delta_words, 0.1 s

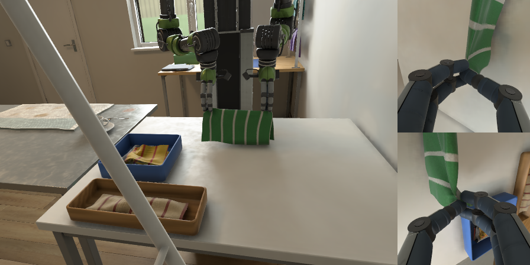R 11 306 873, -9 87 -48, -16 -49 -86, 0, tips 0 -5 144, 12 4 147, -12 -1 144. L 216 306 832, -9 88 -47, 17 48 86, 0, tips 0 3 141, 12 -2 143, -12 1 145. Base. Camera 451, -3 42 91, 100 7 0

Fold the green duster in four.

R left 2 down 10 near 10 tipaway 2t500523486i500480490m500487492 L left 2 down 11 near 10 tipaway 2t500487492i500508495m500515492 B500500500
